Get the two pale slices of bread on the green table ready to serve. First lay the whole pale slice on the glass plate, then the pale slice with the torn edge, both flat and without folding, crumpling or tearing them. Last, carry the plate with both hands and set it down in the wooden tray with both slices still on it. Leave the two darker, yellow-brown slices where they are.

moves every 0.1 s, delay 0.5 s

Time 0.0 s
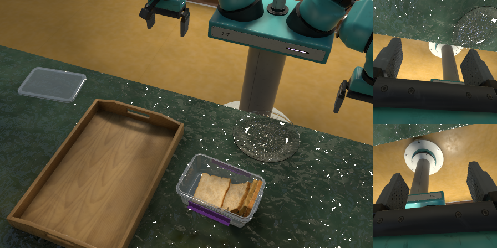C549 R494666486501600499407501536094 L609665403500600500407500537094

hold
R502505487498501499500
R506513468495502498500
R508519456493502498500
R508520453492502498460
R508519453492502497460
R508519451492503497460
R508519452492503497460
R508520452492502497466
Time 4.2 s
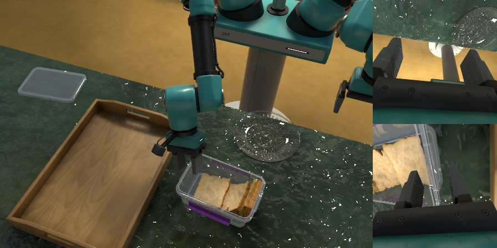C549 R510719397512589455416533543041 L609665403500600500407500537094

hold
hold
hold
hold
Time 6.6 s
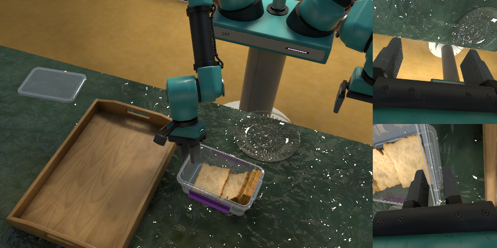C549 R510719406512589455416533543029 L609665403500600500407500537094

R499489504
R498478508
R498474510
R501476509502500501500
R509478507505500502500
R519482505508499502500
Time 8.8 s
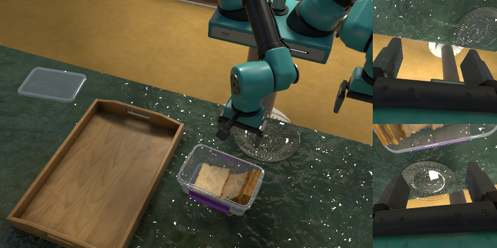C549 R543698410500600500411501545091 L610665403500600500407500537094

R486525487499498500500
R494529494499499499500
R498530498
R500529499499500499500
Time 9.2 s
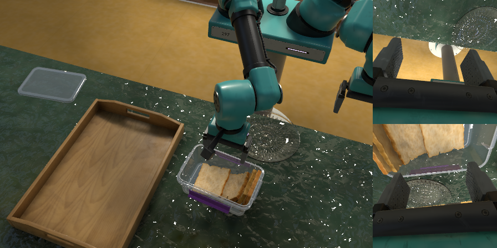C549 R531707399502600499408502540091 L609665403500600500407500537094

R501525499499500498500
R500519500499500498500
R500515500498500496500
R500511500498500495500
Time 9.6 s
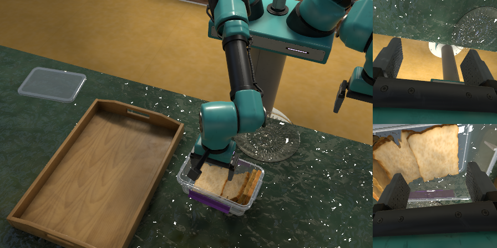C549 R526718394503600499407504538091 L609665403500600500407500537094

R499509500498500494500
R500507500497500494500
R500504500498500496500
hold
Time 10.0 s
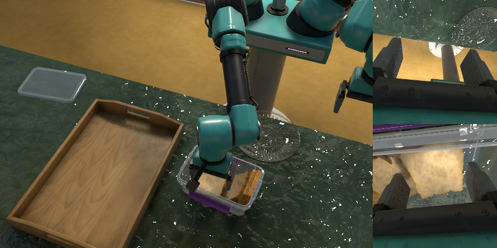C549 R526728394506600497408507537091 L609665403500600500407500537094

R500504501500500499479
hold
R501504500
hold
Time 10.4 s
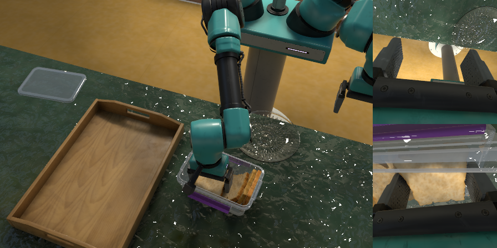C549 R526731394514599494408515537091 L609665403500600500407500537094

hold
R501503500500500499497
hold
hold
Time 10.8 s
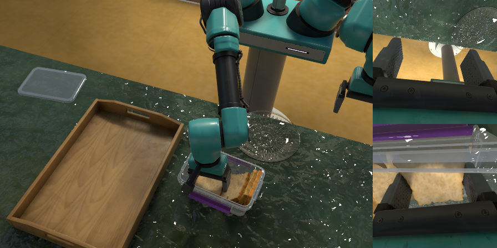C549 R525731394514599494409516537074 L609665403500600500407500537094

R502497500
R503491500
R503485499
R502482499500500500503
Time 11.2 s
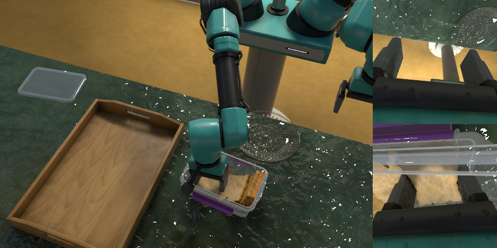C549 R525731394514599494409516537067 L609665403500600500407500537094

R502479499
R501478499
R501477499500500500497
R502476500500499500500
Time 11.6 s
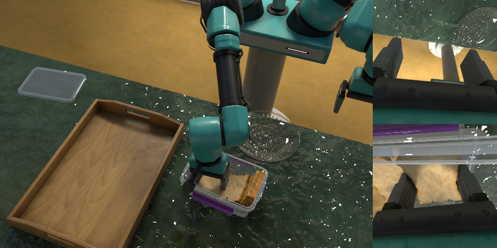C549 R526729394515599494409516537067 L609665403500600500407500537094

R504477502500498500490
R506480503500496501500
R508483506500494502510
R509487509500492502500
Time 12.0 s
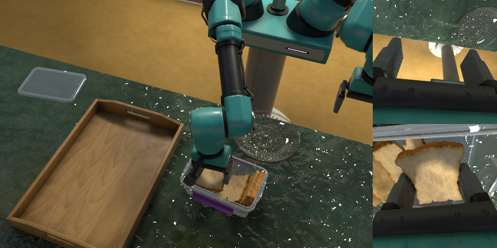C549 R527718394515599493409516537070 L609665403500600500407500537094

R511490512499489502500
R514494514499486502500
R516496516499484503500
R517498518499484504500
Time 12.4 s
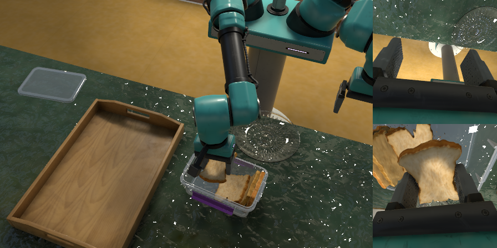C549 R530709395514599494406515532061 L609665403500600500407500537094

R518499519499483504500
R518500518500482504500
R517500518500483503500
R518500518499483503500
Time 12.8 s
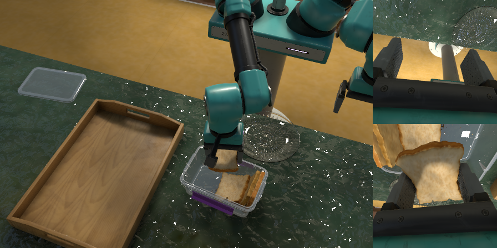C549 R534706400512599495402512515070 L609665403500600500407500537094

R517501518499483504500
R517504518499483504500
R518507518499483503500
R517509518499483503500
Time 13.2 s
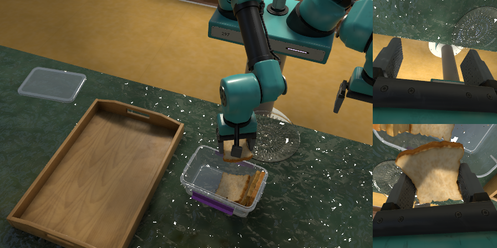C549 R542706408507600496401506489070 L609665403500600500407500537094

R518512519499482504500
R518515518500483504500
R518517518500483504500
R518517518499483504500
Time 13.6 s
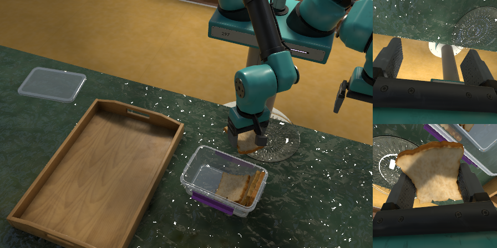C549 R551708417502600495408500461070 L609665403500600500407500537094

R518517518499483503500
R516516516499484503500
R510510510499490502500
hold
